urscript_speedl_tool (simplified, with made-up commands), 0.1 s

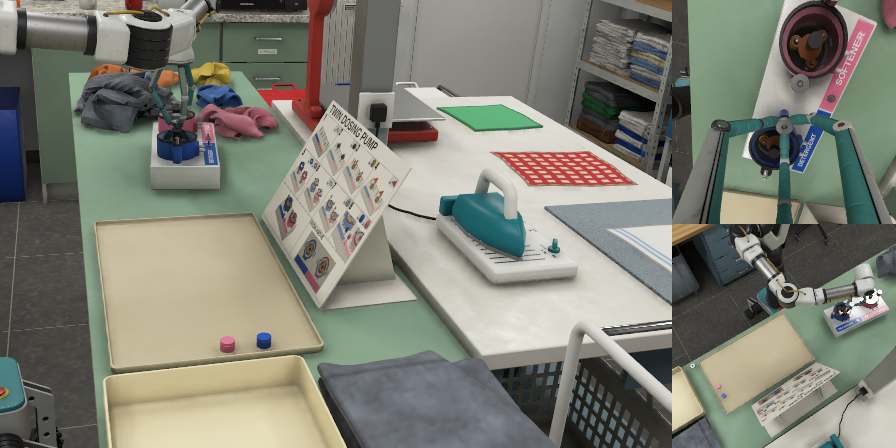R -347 623 1983, 0 100 0, 100 0 -2, 21, tips 0 -16 199, 15 8 200, -14 10 199. Base. Camera 752, 3 40 92, 100 -7 0

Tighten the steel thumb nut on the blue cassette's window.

speedl(in_tool([-0.008, -0.004, 0.000, -0.05, -0.05, 2.00]), a=5)
rq_move(246)
set_thumb([0.000, 0.000, 0.000])
set_index([-0.011, 0.011, -0.006])
set_middle([-0.019, -0.010, 0.003])
set_base([0.000, 0.000, 0.00])
